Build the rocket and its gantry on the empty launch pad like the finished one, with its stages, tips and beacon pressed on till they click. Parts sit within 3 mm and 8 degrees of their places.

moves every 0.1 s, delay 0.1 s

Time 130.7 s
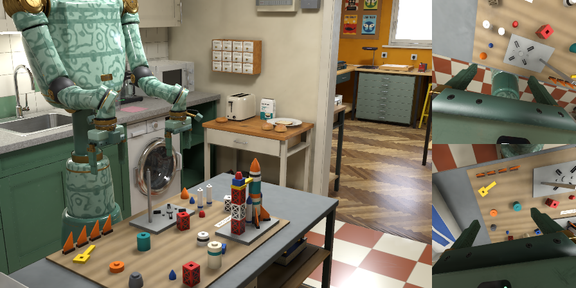C516 R416617594500600501553499585110e368563646 L465629678499600500448500415110e423563735

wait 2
R498501498499499501500
R497503495496497502500
R495504492494496503500
R493506490492494504500
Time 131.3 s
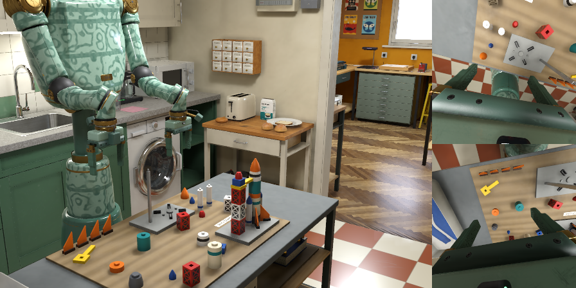C516 R416618592498600497550503586110e368563646 L465629678499600500448500415110e423563735

R492507486489492505500
R491507483487490506500
R491506481485488508500
R493506479484485509500
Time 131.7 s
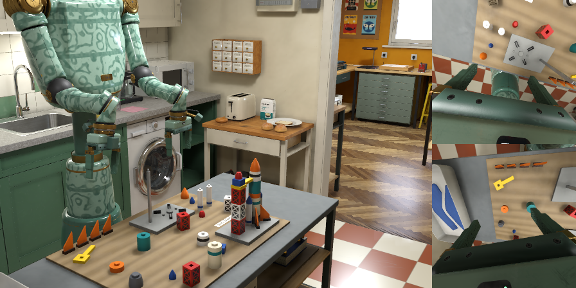C516 R412621586492598480537522590110e366564647 L465629678499600500448500415110e423563735

R496504477482482509500e493502503
R498502476480480509500e492503505
R504499476478476510500e491503504
R512492474476470513500e489503500
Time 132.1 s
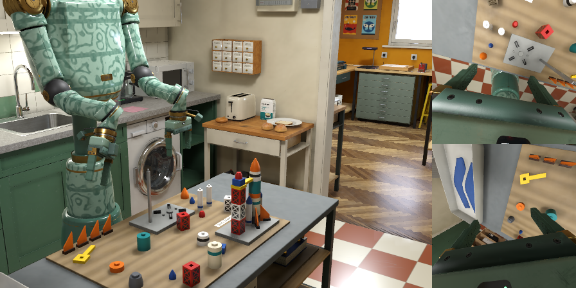C516 R411623575489586451507550586110e363565647 L465629678499600500448500415110e423563735

R526478470470460518500e488503493
R542460467463451527500e488501482
R554445472458449535500e490499472
R559440483455451540500e491496466
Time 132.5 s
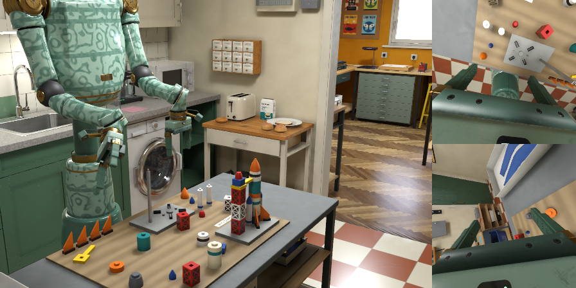C516 R424611562510552415443573539110e358566644 L465629678499600500448500415110e423563735

R560445498452453543500e490494463
R557456513449455546500e489491461
R549468524445459547500e489489460
R538476528443466545500e490485459
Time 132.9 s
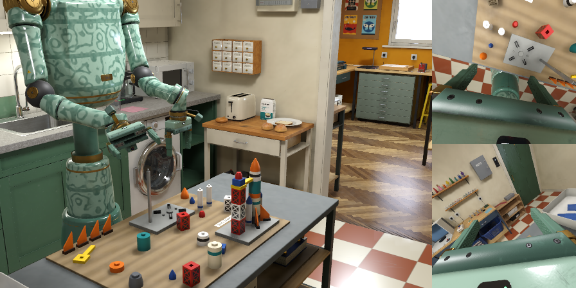C516 R449590564553507416416514448110e355563629 L465629678499600500448500415110e423563735

R527480524442473541500e493481458
R519483518440478537500e495476456
R515489514436478539500e495471454
R513499511435477544500e493467456
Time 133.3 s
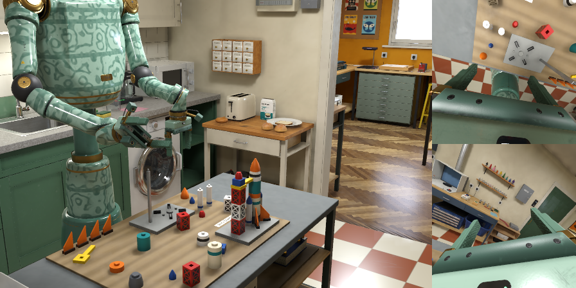C516 R460583573584488448460422452110e352555611 L465629678499600500448500415110e423563735

R510508508439477544500e493467462
R503514505446476541500e493470469
R494517503451475538500e491471473
R485519502454473535500e491471475
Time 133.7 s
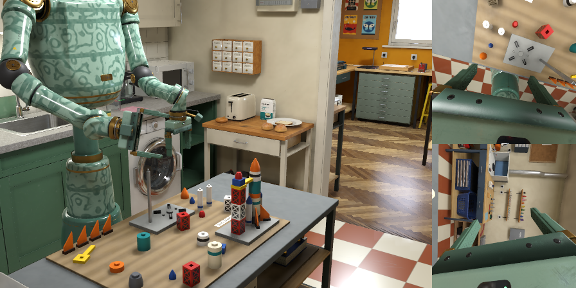C516 R463587577597517482522408532110e349543596 L465629678499600500448500415110e423563735

R478519501458471533500
R473517503464470532500e495468479
R471514506471471530500e499468481
R470510509479472528500e504466483
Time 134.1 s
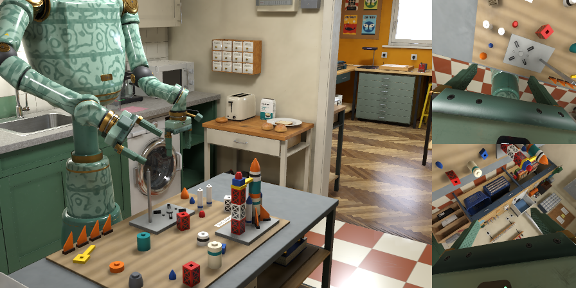C516 R453596578583556501527458587110e346530586 L465629678499600500448500415110e423563735

R468507504485477527500e507466485
R465504500488481526500e505468488
R461503495489483524500e504470490
R458500490491485523500e501471492
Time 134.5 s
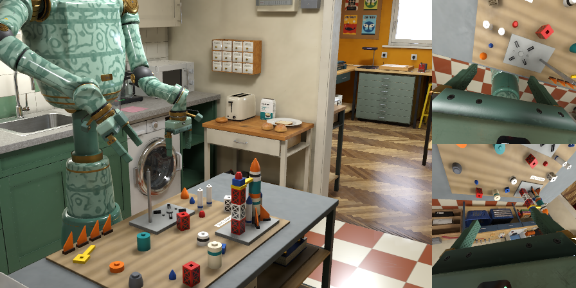C516 R438600578554584508506487599110e348517580 L465629678499600500448500415110e423563735

R457497488492487521500e500474493
R458496488493489520500e500475494
R461494488494491518500e498479496
R465493489495492516500e498483497
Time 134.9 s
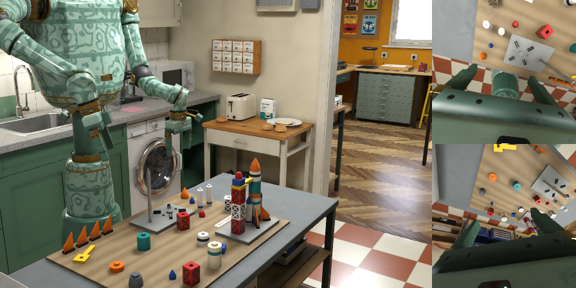C516 R420599573525597505489498599110e347505576 L465629678499600500448500415110e423563735

R468493490497494514500e497485498
R472493491498495512500e498487498
R478493493498496509500e500490498
R484495496498497507500e499493499
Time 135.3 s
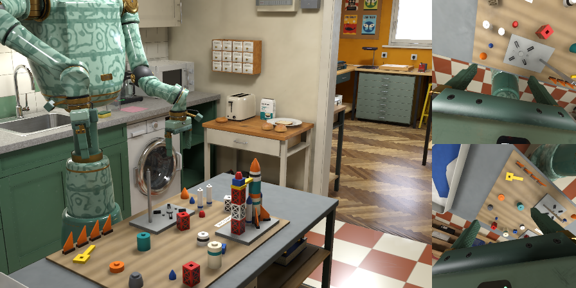C516 R406596568506600501479500598110e346499575 L465629678499600500448500415110e423563735

R490496497499498505500e499494500
R495498499
hold
hold
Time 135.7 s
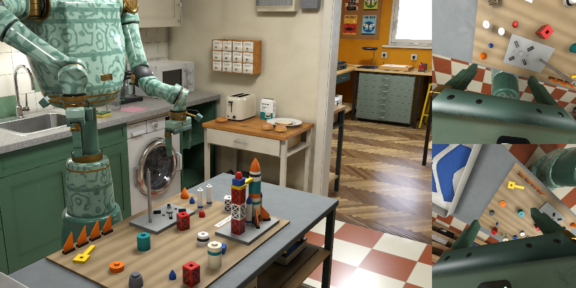C516 R403595567500600500477500597110e345496575 L465629678499600500448500415110e423563735

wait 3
R500499501
hold
hold
L500491503
L502483507500501499500
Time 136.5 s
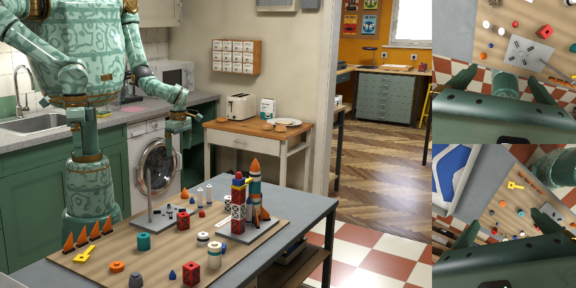C516 R403595567500600500477500597110e345496575 L465628678499600500448500415110e423563735

L506476517498503497500
L511472529497506495500
L515467540496507494500
L517464546495508494500
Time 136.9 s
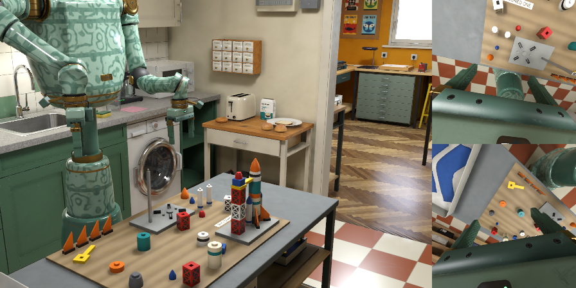C516 R403595567500600500477500597110e345496575 L468617687505600497443500418110e420565742

L518462548495509494500
R500499500 L517461548495509493500
L516461548495509493500e501499540
L514461548495509494500e503496541
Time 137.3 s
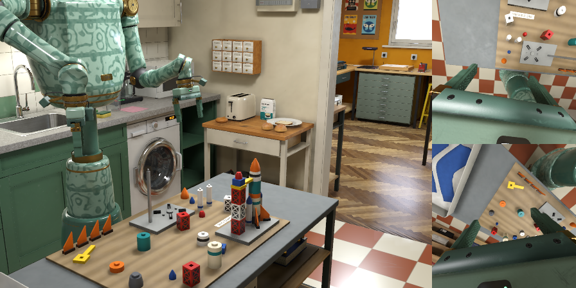C516 R403595567500600500477500597110e345496575 L475600707514598487433500426110e417567759

L512461549495509495500
L509462551494508495500
L507463552494508495500
L505463551494508495500e496484544
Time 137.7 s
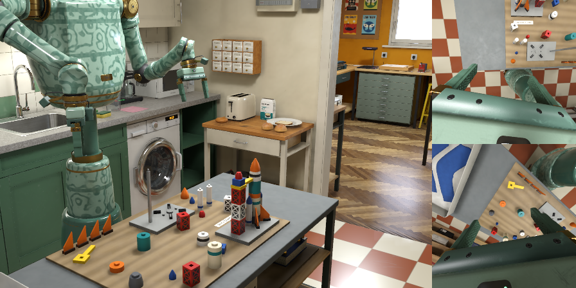C516 R403595567500600500477500597110e345496575 L480584728520595476424500435110e417564777

L503463551494509495500e494483541
L503463550494508495500e493481539
L502466547494507496500e493481534
L502469542495507497500e494483527
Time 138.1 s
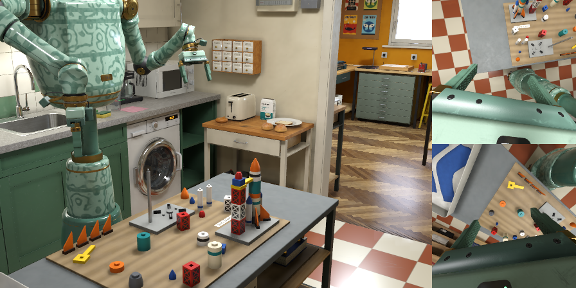C516 R403595567500600500477500597110e345496575 L481568750524591465417501445110e414557795

L502475535496506498500
L502480527496504498500
L501486519497503499500
L500491512498502499500
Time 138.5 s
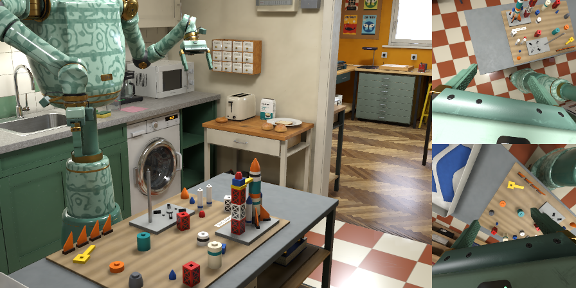C516 R403595567500600500477500597110e345496575 L482558764524587457413500452110e412551805

L500496506
hold
hold
hold
B499500506
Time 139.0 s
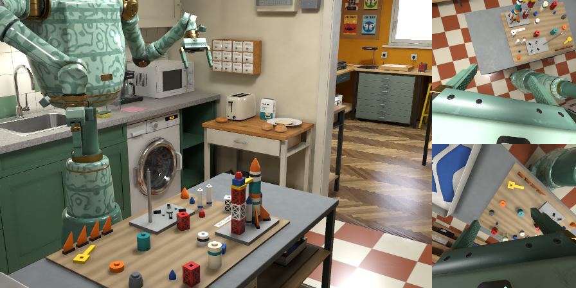C516 R403595567500600500477500597110e345496575 L482556766524587456412500453110e411549807

B498499518
B497499531
B496498542
B495498551
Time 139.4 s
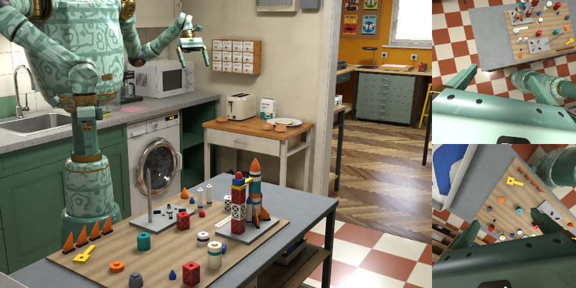C516 R411595570500600500470500596110e351496574 L477556774527587458415500447110e406549809

B495498560
B494497568
B493497573
B492497576
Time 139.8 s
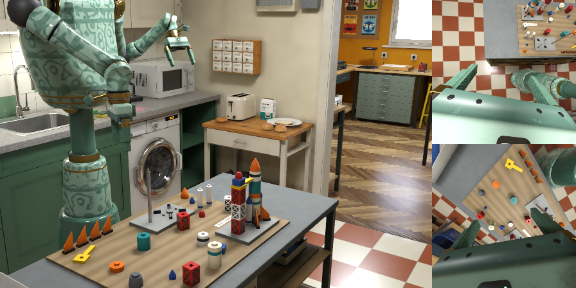C516 R433595581500600500453500588110e372496574 L460556793534587464427500432110e385549815

B493497577
B493497575
B493497571
B494497566
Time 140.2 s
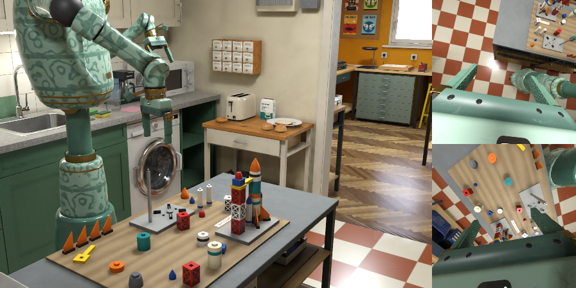C516 R456595600500600500434500575110e399496579 L434556813541587472444500417110e356549816

B495497559
B495498549
B496499538
B497499527
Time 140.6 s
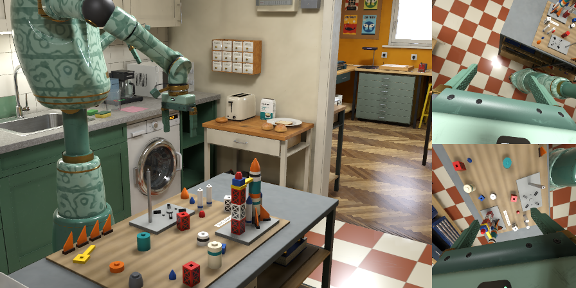C516 R471595617500600500422500563110e419496587 L413556823546587480459500409110e334549813

B499499515
hold
hold
hold
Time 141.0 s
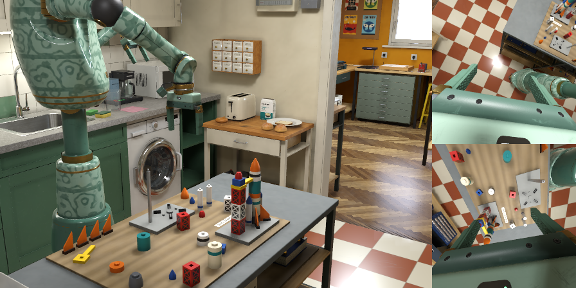C516 R474595621500600500420500560110e425496590 L408556824546587481462500407110e328549811

hold
hold
hold
hold
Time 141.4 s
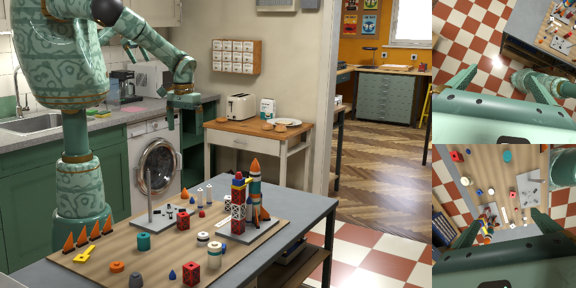C516 R474595621500600500420500560110e424496590 L408556824546587481462500407110e328549811

hold
R500501500 L500501500e498499502
R499504500e498508498 L499504500e491495506
R499508500e496515497 L499508500e486493510
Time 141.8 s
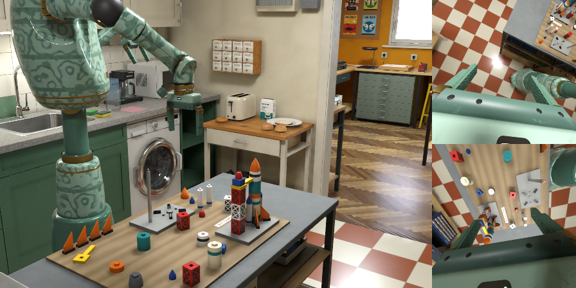C516 R474595621500600500420500560110e424497590 L408557824546587481462500407110e328549811

R499512500e496520497 L499512500e486496511
R500517500e496524497 L500517499e487501510
R500521500e497527498 L500521500e489505508
R500524500e497528499 L500524500e490508506
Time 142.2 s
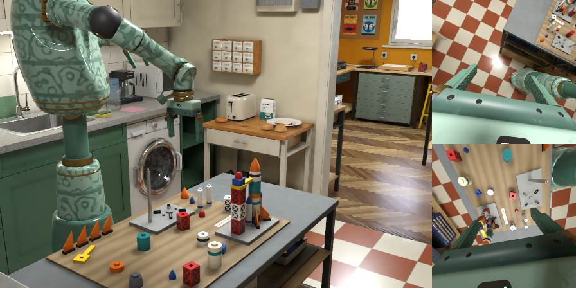C516 R473602621500600500420500560110e423505589 L408563824546587482462500407110e322548815

R500526500e498529500 L500525500e491510504
R500523500e498526499 L499523500e494511504
R500520500e498524499 L499520500e495512504
R499519500e498523498 L500519500e496513504
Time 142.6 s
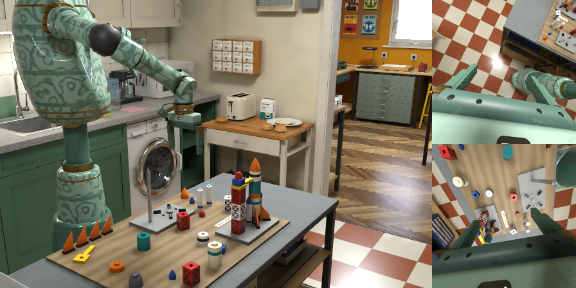C516 R474612621500600500420500560110e422517589 L408574824546587482462500407110e318552818

R500520500e498524499 L500520500e497513504
R500520499e498523499 L499520500e497513504
R499520499e498523499 L500520500e497514503
R499520500e498523499 L500519500e498514503
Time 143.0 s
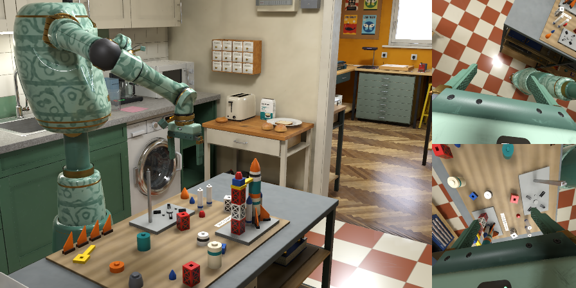C516 R474621621500600500420500560110e421527588 L408582824546587482462500407110e316557819

R500521500e499524500 L499520500e497514503
R500520500e499524499 L499520500e497515503
R500520500e499524499 L500521500e498515503
R500522500e499524500 L500522500e498515502
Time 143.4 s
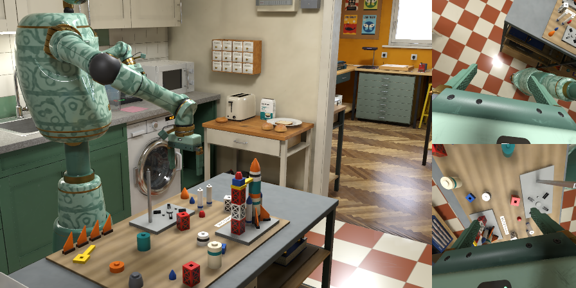C516 R474630621500600500420500560110e421537588 L408591824546587482462501407110e315564820

R500521500e499524500 L500521500e498515502
R500520500e499524499 L500521500e499515502
R499519500e499523499 L500519499e499515502
R499520500e499522499 L499519500e499515502
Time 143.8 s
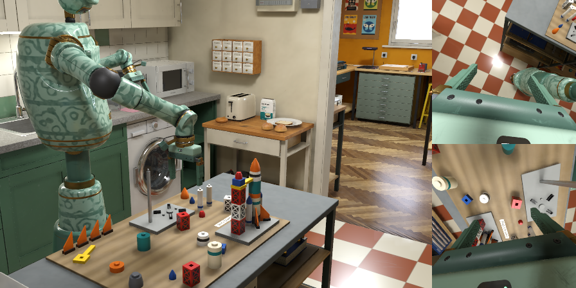C516 R474639621500600500420500560110e420548587 L408601825546587482462501407110e314570821

R500522500e500524499 L499521500e499516502
R500522500e499526499 L500522500e499517502
R500521500e499525499 L500522500e499516502
R500521500e499525499 L500522500e499516501
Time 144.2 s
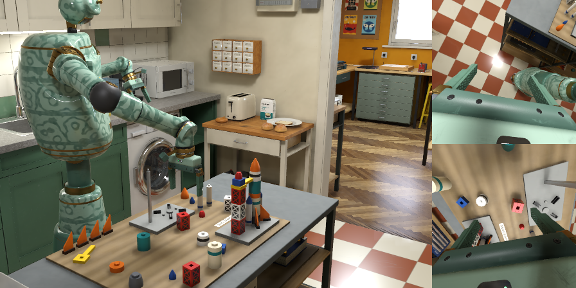C516 R474649621500600500420500560110e420558587 L408610824546587482462501407110e313577822

R499521500e499524499 L500521500e499515501
R499520500e499523499 L499520500e499514501
R500519500e499523499 L499518500e499513502
R500516500e499523498 L500516500e499513503
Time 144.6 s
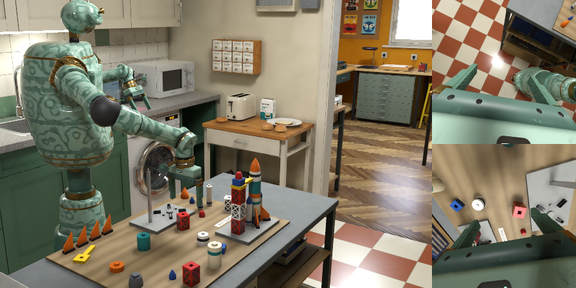C516 R473658621500600500420500560110e419569586 L408619824546587482462501407110e313584822

R500512500e498520497 L500512499e500511503
R500508500e498514498 L500507500e499505502
Re499507500 L499503500e499499501
hold
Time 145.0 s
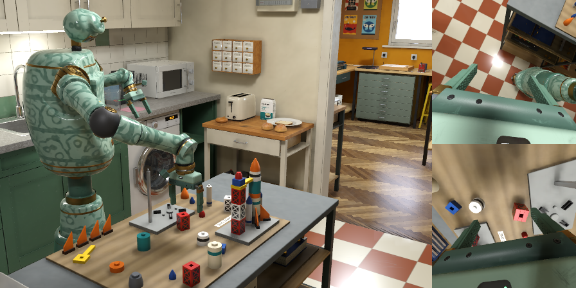C516 R474662621500600500420500560110e418577585 L408624824546587482462501407110e312588823

hold
R499501500
hold
R499499500
R499492500501500501500
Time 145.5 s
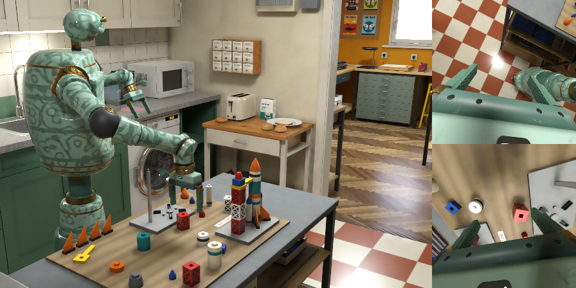C516 R474662621500600500420500560110e418577585 L408624824546587482462501407110e312588823

R500483500502500502500
R500470500
R500460500
R499455500
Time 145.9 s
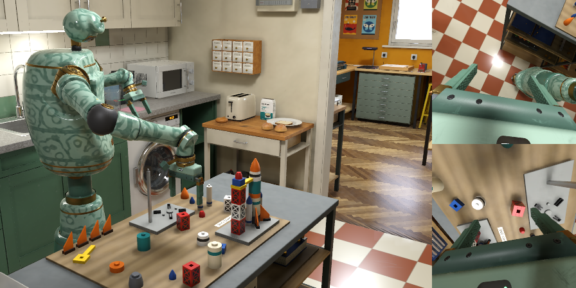C516 R474653621499600502420498560110e417574584 L408624824546587482462501407110e312588823

R500454500
R500459500
R500467500
R500477500
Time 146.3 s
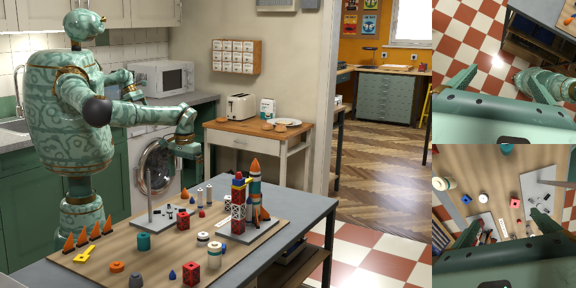C516 R474634621499600502420498560110e415568581 L408624824546587482462501407110e312588823

R500485499 L500500500
R500492499
hold
hold
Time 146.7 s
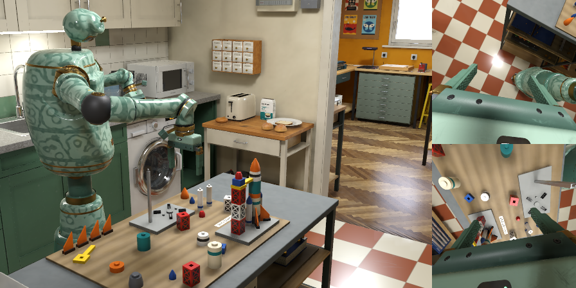C516 R474629621498600502420498560110e415565580 L408624824546587482462501407110e312588823

hold
hold
hold
R500501500
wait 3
B498501498
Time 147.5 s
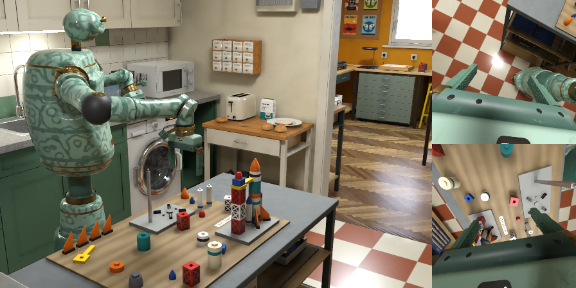C516 R474629621498600502420498560110e415566580 L408624824546587482462501407110e312588823

B493506491
B485512481
B477518471
B471523464
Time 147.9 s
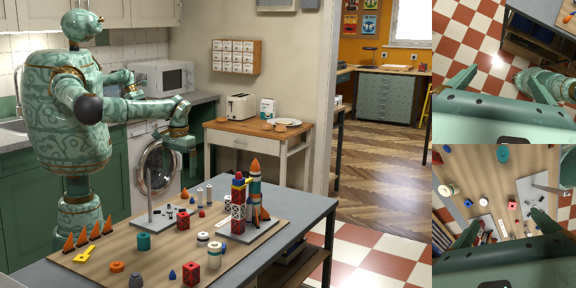C516 R466629619498600502422497563110e408566581 L409624825545587480459501409110e312588827

B468526459
B468527458
B470525461
B474522466
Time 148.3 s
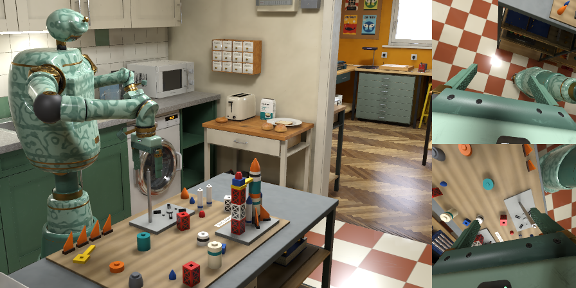C516 R439629616499600502430498572110e378566585 L407624828543587475448501415110e312588840

B480516474
B487510484
hold
hold
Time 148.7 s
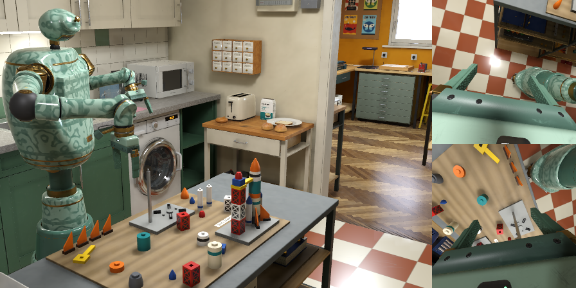C516 R424629616499600502435498576110e359566590 L407624829541587472442501418110e313588850

hold
hold
hold
hold
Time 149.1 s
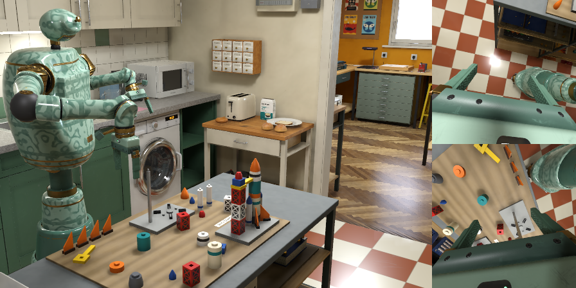C516 R425629616499600502435498576110e359566590 L407624829541587472442501418110e313588850

hold
R502496500499498501500
R505493502498495502500
R511498505495489505500
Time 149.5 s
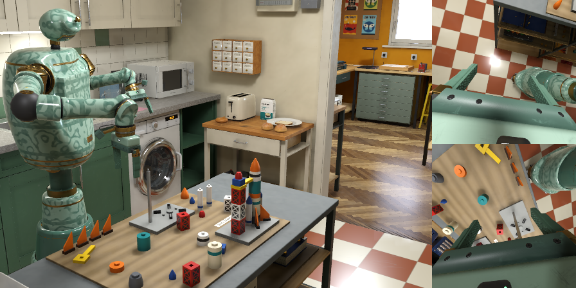C516 R426628616498600501434498575110e359565590 L407624829541587472442501418110e313588850

R518505507492482508500
R526509508488476510500
R531510508485472510460
R533511509482470508460
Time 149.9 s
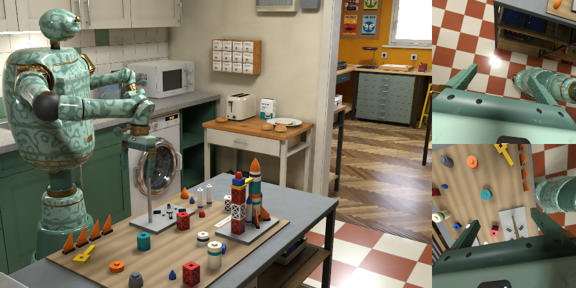C516 R435630619488598485415497552107e373567596 L407624829541587472442501418110e313588850

R534511509481469506460
R536511509480468504500
R537512510480468502500
R538515510480469500500
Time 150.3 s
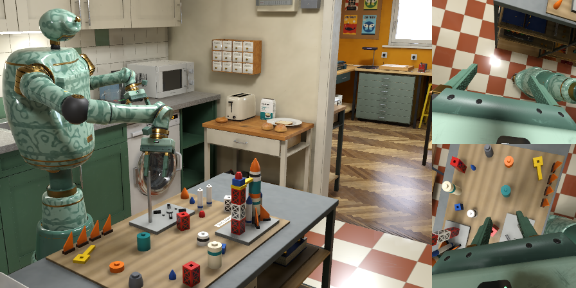C516 R450636622494589455400498508052e390572611 L407624829541587472442501418110e313588850

R538520510480470497500
R535529510482472495500
R530538510485476495500
R523544507490481495500
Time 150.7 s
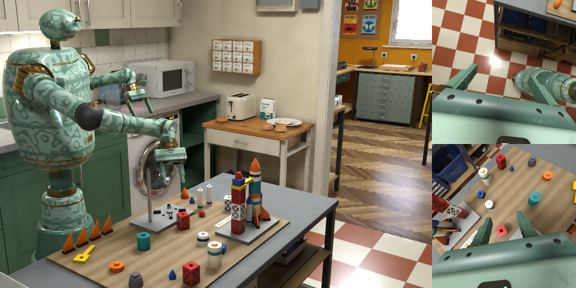C516 R465646627521574436406498467052e397581623 L407624829541587472442501418110e313588850

R516545506493486496500
R510540504496491497500
R507533503498494497500
R503523501499497498500
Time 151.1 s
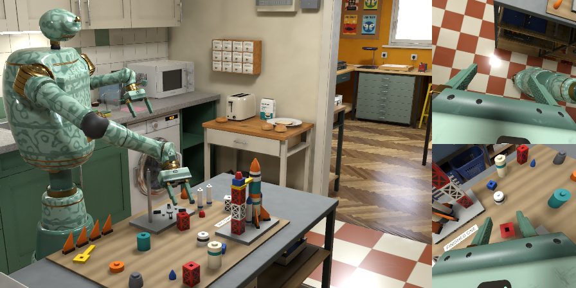C516 R472664629536566434413498451052e398591633 L407624829541587472442501418110e313588850

R501515500
R500507500
R499502500
hold
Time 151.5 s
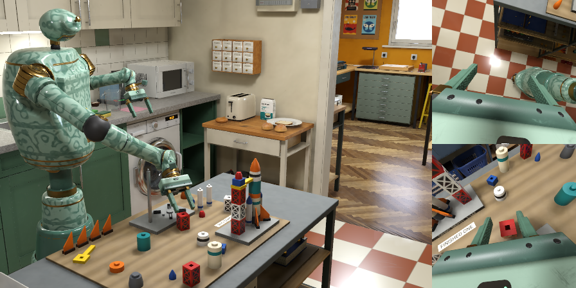C516 R472670629537565434413499450052e398595637 L407624829541587472442501418110e313588850

hold
R499505500500499500500
R499511500
R499516500
